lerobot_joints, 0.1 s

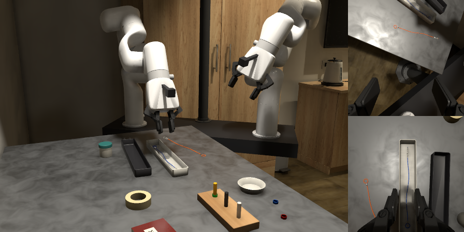R joints 5 22 29 112 -21 23 10, 596 9 112, 38 26 -89, 60 -80 2, 30. L joints 29 -36 -24 147 14 54 -26, 407 235 206, 16 -45 -88, -47 -82 34, 89. Camera 1543 313 399, -93 -27 -25, -28 96 0
{"right_j1.pos": 4.7, "right_j2.pos": 22.0, "right_j3.pos": 28.7, "right_j4.pos": 111.7, "right_j5.pos": -21.0, "right_j6.pos": 22.7, "right_j7.pos": 9.8, "right_grip.pos": 34, "left_j1.pos": 29.1, "left_j2.pos": -35.9, "left_j3.pos": -24.3, "left_j4.pos": 146.6, "left_j5.pos": 14.1, "left_j6.pos": 54.1, "left_j7.pos": -25.7, "left_grip.pos": 100}

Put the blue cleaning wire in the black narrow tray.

{"right_j1.pos": 5.7, "right_j2.pos": 24.7, "right_j3.pos": 28.6, "right_j4.pos": 106.8, "right_j5.pos": -20.6, "right_j6.pos": 28.3, "right_j7.pos": 9.0, "right_grip.pos": 18, "left_j1.pos": 29.1, "left_j2.pos": -35.9, "left_j3.pos": -24.2, "left_j4.pos": 146.6, "left_j5.pos": 14.1, "left_j6.pos": 54.2, "left_j7.pos": -25.7, "left_grip.pos": 100}
